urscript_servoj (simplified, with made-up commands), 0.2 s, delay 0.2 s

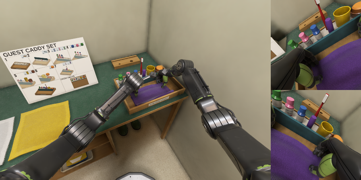R joints 51 14 -25 53 44 -66 -13, 657 -164 40, -8 11 -99, 91 42 -3, 32, tips 15 23 124, 21 70 125, 4 70 126, -13 71 122, -27 73 109. L joints 43 -1 -44 74 0 -87 69, 581 5 38, 1 -14 -99, -91 -42 5, 32, tips 15 -23 124, 21 -70 125, 4 -70 125, -13 -71 122, -27 -72 109. Torso joints 433. Base. Head 0 48. Camera 103 -1 600, 67 0 -75, 0 -100 0
right: servoj([0.8910, 0.2450, -0.4413, 0.9295, 0.7615, -1.1435, -0.2327])
right: rq_move(171)
right: set_thumb([0.015, 0.023, 0.124])
right: set_index([0.021, 0.070, 0.125])
right: set_middle([0.004, 0.070, 0.126])
right: set_ring([-0.013, 0.071, 0.122])
right: set_little([-0.027, 0.073, 0.109])
left: servoj([0.7526, -0.0190, -0.7766, 1.2990, -0.0018, -1.5225, 1.2043])
left: rq_move(171)
left: set_thumb([0.015, -0.023, 0.124])
left: set_index([0.021, -0.070, 0.125])
left: set_middle([0.004, -0.070, 0.125])
left: set_ring([-0.013, -0.071, 0.122])
left: set_little([-0.027, -0.072, 0.109])
set_torso([0.433])
set_base([0.000, 0.000, 0.0000])
set_head([-0.0007, 0.8393])

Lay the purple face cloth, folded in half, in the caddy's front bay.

right: servoj([0.8857, 0.2349, -0.4405, 0.8867, 0.7647, -1.1081, -0.2587])
right: rq_move(170)
left: servoj([0.7466, -0.0304, -0.7791, 1.2580, -0.0087, -1.4836, 1.2137])
left: rq_move(170)
left: set_thumb([0.015, -0.024, 0.124])
set_base([0.000, 0.000, -0.0002])
